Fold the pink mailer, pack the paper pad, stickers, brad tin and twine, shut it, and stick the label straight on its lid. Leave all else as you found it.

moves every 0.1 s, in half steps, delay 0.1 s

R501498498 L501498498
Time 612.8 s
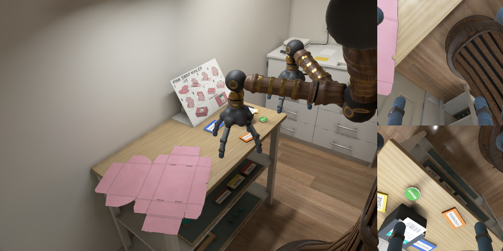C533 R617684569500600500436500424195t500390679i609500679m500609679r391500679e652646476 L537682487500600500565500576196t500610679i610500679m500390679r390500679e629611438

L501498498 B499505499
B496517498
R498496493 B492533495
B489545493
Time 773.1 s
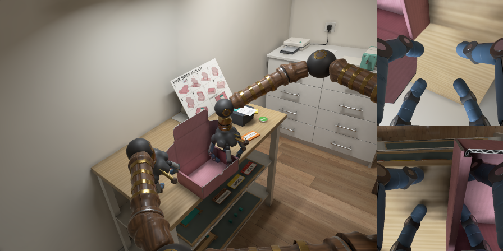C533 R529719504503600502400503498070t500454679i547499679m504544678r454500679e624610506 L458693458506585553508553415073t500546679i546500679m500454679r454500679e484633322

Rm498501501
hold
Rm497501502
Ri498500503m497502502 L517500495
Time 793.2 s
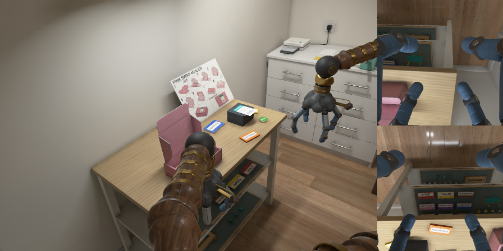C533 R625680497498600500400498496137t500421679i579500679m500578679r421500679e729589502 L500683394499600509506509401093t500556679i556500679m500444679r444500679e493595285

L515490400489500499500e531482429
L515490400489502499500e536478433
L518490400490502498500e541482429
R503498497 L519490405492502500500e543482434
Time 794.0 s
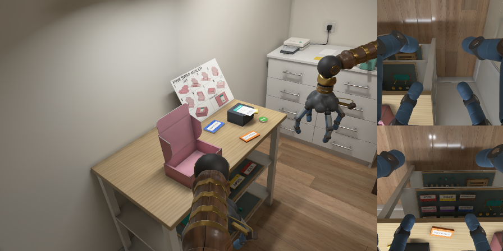C533 R626680497500600500400500496137t500421679i579500679m500578679r421500679e728588502 L505680364500600500505500400093t500556679i556500679m500444679r444500679e506589262

L500500500
hold
R506498497
R509498498 L502500496
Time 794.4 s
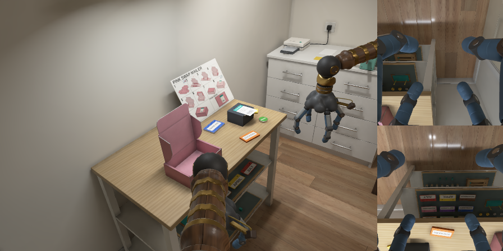C533 R626680497500600500400500496137t500421679i579500679m500578679r421500679e728588502 L505680364500600500505500400093t500556679i556500679m500444679r444500679e506589262

hold
hold
hold
B502500500
B508500500
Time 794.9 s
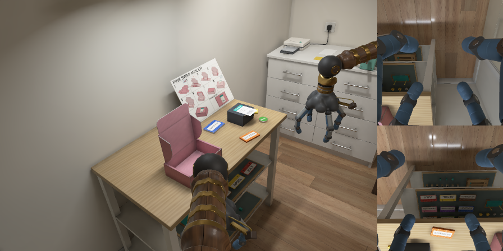C533 R626680497500600500400500496137t500421679i579500679m500578679r421500679e728588502 L505680364500600500505500400093t500556679i556500679m500444679r444500679e506589262

B517500500
B526500501
B534500501
B541501501
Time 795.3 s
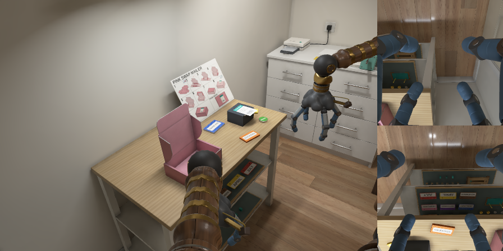C533 R620680502500600500400500495137t500421679i579500679m500578679r421500679e720589509 L499680369500600500505500400093t500556679i556500679m500444679r444500679e498589269

B546501501
B549500501
B551500501
B551500501
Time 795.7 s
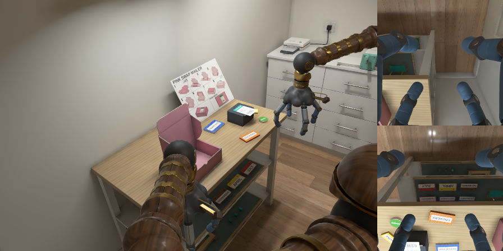C533 R604680516500600500400500495137t500421679i579500679m500578679r421500679e704588523 L483680382500600500505500400093t500556679i556500679m500444679r444500679e483589282

B548500501
B544500501
B539501501
B532501501
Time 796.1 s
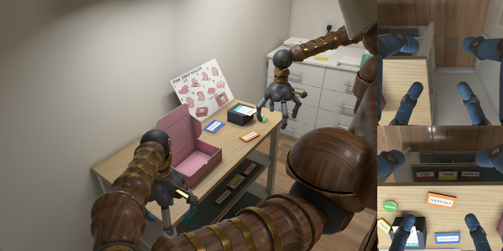C533 R588680530500600500400500495137t500421679i579500679m500578679r421500679e689588536 L468680396500600500505500400093t500556679i556500679m500444679r444500679e468589294

B524500500
B515500500
B506500500
L503498497
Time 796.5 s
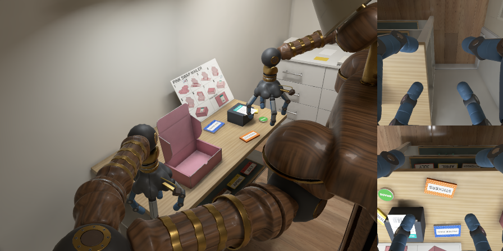C533 R581680536500600500400500495137t500421679i579500679m500578679r421500679e683588541 L460680402500600500506500400093t500556679i556500679m500444679r444500679e463589299

hold
hold
hold
hold
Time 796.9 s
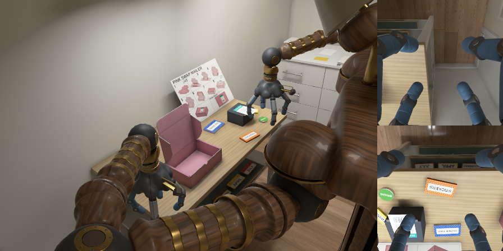C533 R581680535500600500400500495137t500421679i579500679m500578679r421500679e683588541 L461680401500600500506500400093t500556679i556500679m500444679r444500679e463589299

hold
hold
hold
R470506521
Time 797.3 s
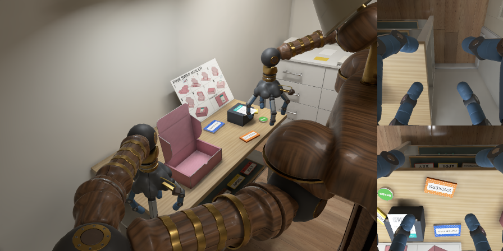C533 R581680535500600500400500495137t500421679i579500679m500578679r421500679e683588541 L461680401500600500506500400093t500556679i556500679m500444679r444500679e463589299

R438514544500498500500
R424520553e422520542
R424518553500498500500e425518536
R429516552501498502500e426518531
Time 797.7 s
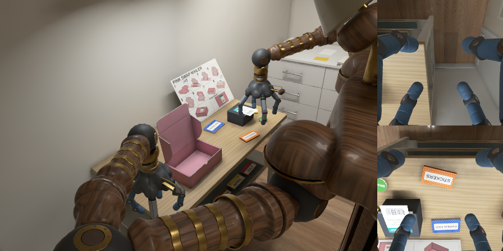C533 R568683545500600499400500494137t500421679i579500679m500578679r421500679e668593549 L460680402500600500506500400093t500556679i556500679m500444679r444500679e463589299

R430516551
R427516551504498502500
R427516554503496500500e421528525
R427518554e422526521
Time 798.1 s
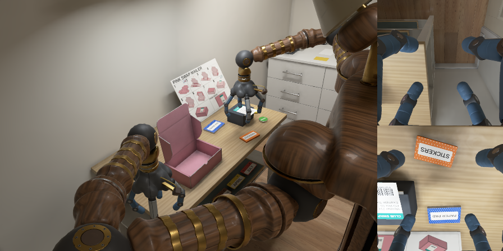C533 R552687556500600500400500492137t500421679i579500679m500578679r421500679e652598555 L461680401500600500506500400093t500556679i556500679m500444679r444500679e463589299

R426518552e424524516
R427516551503498503500e426524512
R429516552e426526510
R429516552503498503500e422530508
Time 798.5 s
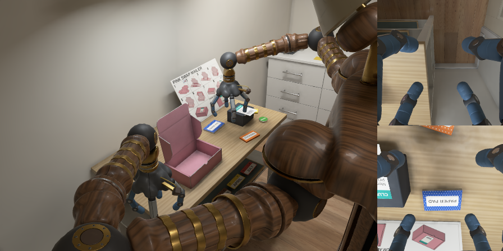C533 R536692568500600499400500490137t500421679i579500679m500578679r421500679e636604558 L461680401500600500506500400093t500556679i556500679m500444679r444500679e463589299

R432514550e426526504
R460510530
R488502511
hold
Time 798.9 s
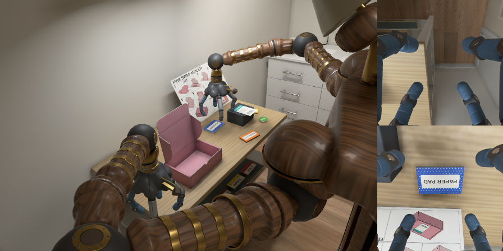C533 R524695577500600499401500489137t500421679i579500679m500578679r421500679e626607558 L460680401500600500506500400093t500556679i556500679m500444679r444500679e463589299

hold
hold
hold
R500498500
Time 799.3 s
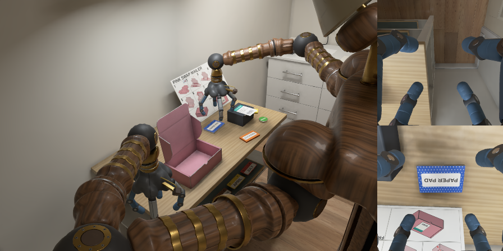C533 R525694577500600500401500489137t500421679i579500679m500578679r421500679e627607558 L461680401500600500506500400093t500556679i556500679m500444679r444500679e463589299

R499498501
hold
hold
hold
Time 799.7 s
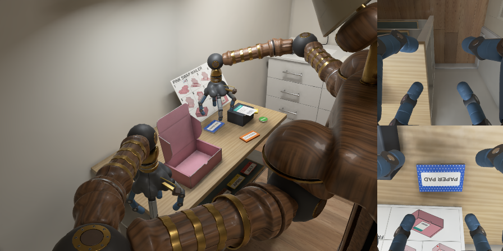C533 R524694577499600500401500489137t500421679i579500679m500578679r421500679e626607558 L461680401500600500506500400093t500556679i556500679m500444679r444500679e463589299

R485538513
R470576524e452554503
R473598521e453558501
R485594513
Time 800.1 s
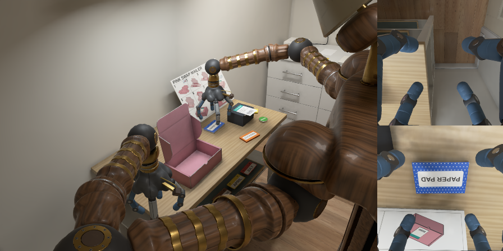C533 R519708581500600500401500489137t500421679i579500679m500578679r421500679e620615558 L460680401500600500506500400093t500556679i556500679m500444679r444500679e463589299

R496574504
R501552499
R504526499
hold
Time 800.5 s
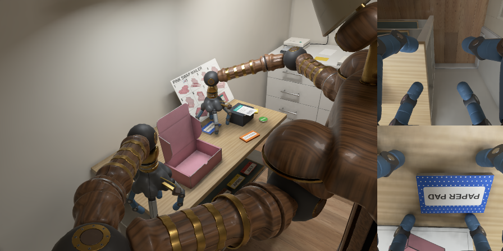C533 R518720582500600500401500489137t500421679i579500679m500579679r421500679e618623559 L461680401500600500506500400093t500556679i556500679m500444679r444500679e463589299

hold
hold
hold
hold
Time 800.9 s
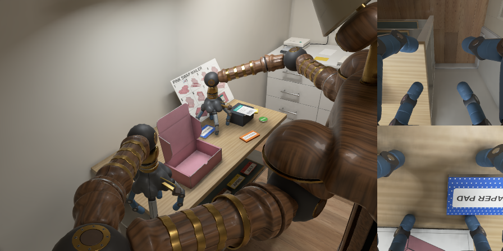C533 R519720582499600500401499490137t500421679i579500679m500579679r421500679e618623559 L461680401500600500506500400093t500556679i556500679m500444679r444500679e463589299

R503500497
hold
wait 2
R503476500
R503450500e494472500
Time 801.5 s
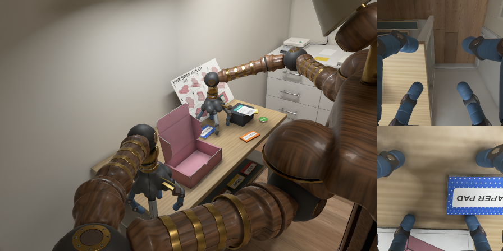C533 R519718581499600500401499490137t500421679i579500679m500579679r421500679e618622559 L461680401500600500506500400093t500556679i556500679m500444679r444500679e463589299

R501438499e496460498
R503438497
R512440489
R522440483
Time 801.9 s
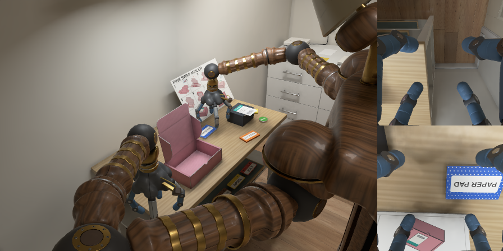C533 R520705580499600501401499490137t500421679i579500679m500579679r421500679e621614558 L461680401500600500506500400093t500556679i556500679m500444679r444500679e463589299

R527440482
R524442482e521466497
R516466488
R506488495
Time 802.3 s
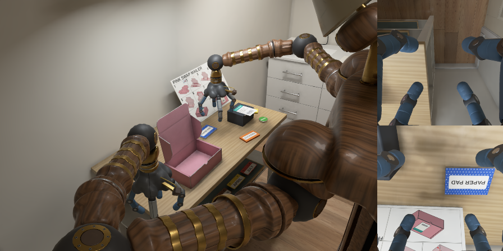C533 R524694577499600501401499490137t500421679i579500679m500579679r421500679e627607558 L461680401500600500506500400093t500556679i556500679m500444679r444500679e463589299

hold
hold
R477498477
R453498453e449504497
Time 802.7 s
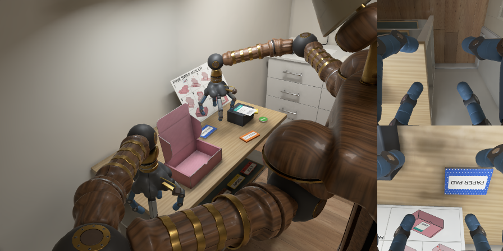C533 R522694575499600500401499490137t500421679i579500679m500579679r421500679e625607558 L461680401500600500506500400093t500556679i556500679m500444679r444500679e463589299

R443498441e437502495
R448498447500502500500e444502494
R469498468e463500495
R494498490500500500500e485502498
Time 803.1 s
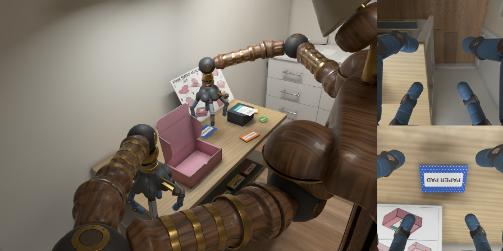C533 R512694565500600500400500490137t500421679i579500679m500579679r421500679e615607557 L460680401500600500506500400093t500556679i556500679m500444679r444500679e463589299

hold
hold
hold
hold
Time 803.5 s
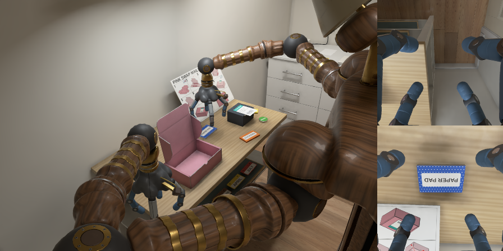C533 R512694565500600500400500490137t500421679i579500679m500579679r421500679e615607557 L461680401500600500506500400093t500556679i556500679m500444679r444500679e463589299

R485536513
R470576526
R475598522e458560497
R485596513e470552497
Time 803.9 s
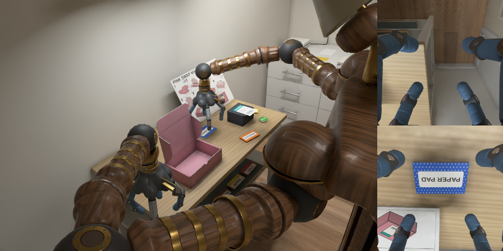C533 R507708569500600500400500490137t500421679i579500679m500579679r421500679e609616557 L460680401500600500506500400093t500556679i556500679m500444679r444500679e463589299

R495574504
R501550499
R504526499
hold
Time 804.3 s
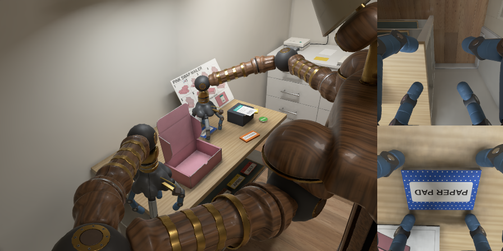C533 R506720570500600500400500490137t500421679i579500679m500578679r421500679e607623557 L461680401500600500506500400093t500556679i556500679m500444679r444500679e463589299

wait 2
Rt500505500i495500500m500496500r505500500
hold
Rt500505500
Rt500504500i495500500m500496500r505500500
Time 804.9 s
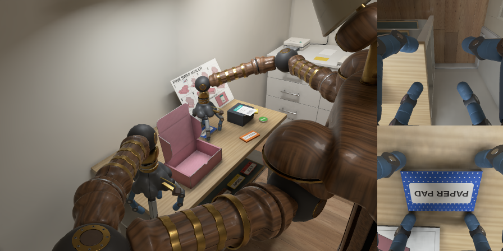C533 R506720570500600500400500490130t500426679i575500679m500576679r425500679e607623557 L461680401500600500506500400093t500556679i556500679m500444679r444500679e463589299

Rt500504500i495500500m500496500r505500500
Rt500504500i495500500m500495500r505500500
Rt500504500i495500500m500495500r505500500
Rt500505500i495500500m500495500r505500500
Rt500505500i495500500m500495500r505500500
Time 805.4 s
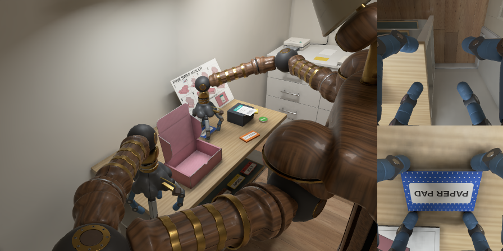C533 R506720570500600500400500490119t500431679i570500679m500570679r431500679e607623557 L461680401500600500506500400093t500556679i556500679m500444679r444500679e463589299

Rt500505500i495500500m500495500r505500500
Rt500505500i495500500m500495500r505500500
Rt500499500i495500500m500495500r500499500
Rt500501500i499500500m500498500r502499500
Rt500505499i494501499m500494499r507499499
Rt500510498i489501498m501489498r513499498
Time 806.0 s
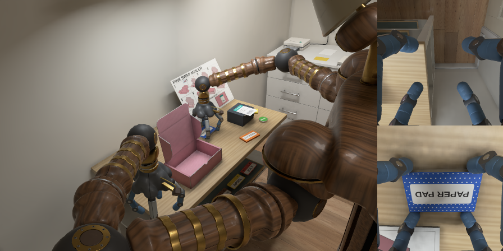C533 R506720570500600500400500490110t500435679i565499679m500566679r434501679e607623557 L461680401500600500506500400093t500556679i556500679m500444679r444500679e463589299

Rt500511498i486501497m501486497r516499497
Ri487501498m501487498
hold
Ri489503499m502489499r514496498
Rm503490499r513495498
hold
R503484500
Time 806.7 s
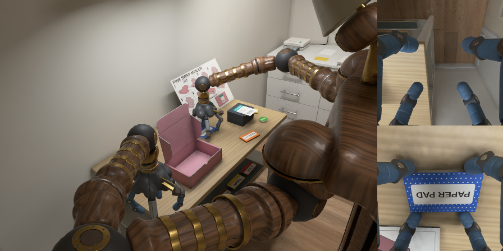C533 R506720570500600500400500490105t500438679i562498678m498562679r437503678e607623557 L461680401500600500506500400093t500556679i556500679m500444679r444500679e463589299

R503456500i489505498m504490498r513494498
R501426499e499462499
R501408499e500450497
R507402493m505490498r513493498e507446496
